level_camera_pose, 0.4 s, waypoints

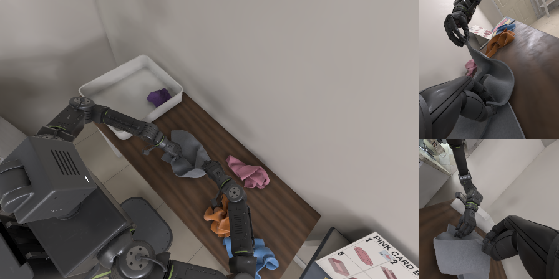R 93 887 306, -29 86 41, -49 -50 71, 0, tips 14 35 103, 18 48 105, 3 46 104, -11 43 103, -24 44 92. L -45 1009 399, 16 99 -5, -94 17 31, 2, tips 13 -33 104, 18 -48 105, 3 -47 104, -10 -43 102, -24 -44 92. Base. Camera 1828, 11 89 45, 99 -13 0
R523722327471586541451450571000t500500500i500500500m500500500r500500500l500500500 L489752350516599495406517531002t500500500i500500500m500500500r500500500l500500500 B500500500

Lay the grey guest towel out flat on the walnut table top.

R523722327473587541453451573000t501511496i499493497m500498499r500501500 L488750351513599496405513529000t501487495i499508497m500502499
